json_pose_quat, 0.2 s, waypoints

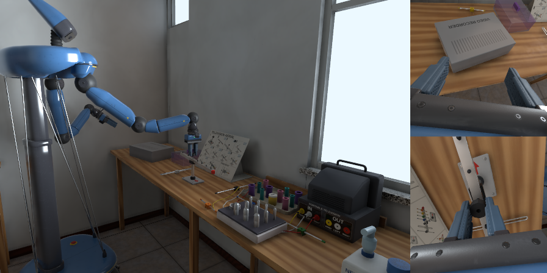R 538 -598 178, 0 0 -100, -94 35 0, 25. L 503 215 284, 67 -46 -57, -57 -82 0, 94. Base. Camera -625 -1665 578, 76 63 -18, 64 -77 1
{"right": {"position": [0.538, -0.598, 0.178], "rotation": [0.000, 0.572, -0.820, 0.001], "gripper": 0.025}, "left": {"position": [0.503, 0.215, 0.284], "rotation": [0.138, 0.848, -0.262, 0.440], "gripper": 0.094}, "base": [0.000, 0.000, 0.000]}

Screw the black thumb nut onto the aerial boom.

{"right": {"position": [0.538, -0.598, 0.172], "rotation": [-0.003, 0.528, -0.849, 0.005], "gripper": 0.001}}
